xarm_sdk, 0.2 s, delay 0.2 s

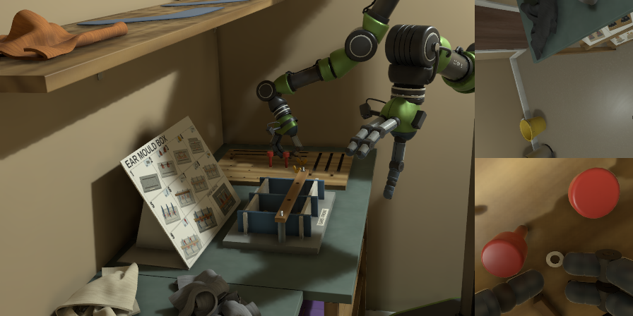R 450 -431 37, 0 0 -100, 44 -90 0, 14, tips 0 -16 129, 12 15 131, -12 15 130. L 684 497 325, 66 30 -69, -63 -29 -72, 126, tips 0 75 145, 12 -74 147, -12 -74 147. Base. Camera 1222 1357 690, -30 -90 -31, -94 33 -5
right.set_servo_cartesian([449.6, -430.9, 37.3, 179.9, 0.1, 25.8])
right.set_gripper_position(91)
right.move_thumb(0.0, -15.7, 129.3)
right.move_index(11.5, 14.9, 130.9)
right.move_middle(-11.5, 14.9, 130.4)
left.set_servo_cartesian([683.6, 496.8, 325.1, -133.7, 0.0, -65.1])
left.set_gripper_position(850)
left.move_thumb(0.0, 75.2, 145.4)
left.move_index(11.5, -74.1, 146.5)
left.move_middle(-11.5, -74.1, 146.5)
base.move(0.0, 0.0, 0.0)

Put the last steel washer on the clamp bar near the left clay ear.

right.set_servo_cartesian([451.5, -431.0, 32.3, 179.9, 0.1, 25.8])
right.set_gripper_position(94)
right.move_thumb(0.0, -15.8, 129.2)
right.move_index(11.5, 15.0, 130.9)
right.move_middle(-11.5, 15.0, 130.3)
left.set_servo_cartesian([683.7, 496.8, 324.9, -133.8, 0.0, -65.1])
base.move(-0.1, -0.1, 0.0)
